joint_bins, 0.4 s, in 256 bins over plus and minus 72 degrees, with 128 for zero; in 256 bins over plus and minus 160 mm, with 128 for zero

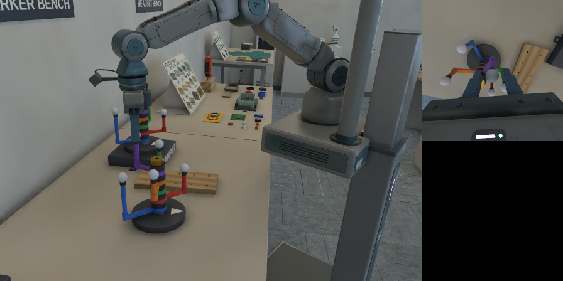R joints -61 53 12 59 -10 69 20, 317 612 238, 0 -1 -100, 79 -61 0, 40. Torso joints 604. Base. Camera -360 1142 563, 58 -72 -37, -77 -63 3

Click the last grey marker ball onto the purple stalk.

128 126 128 128 128 130 128 94 128 128 128 128
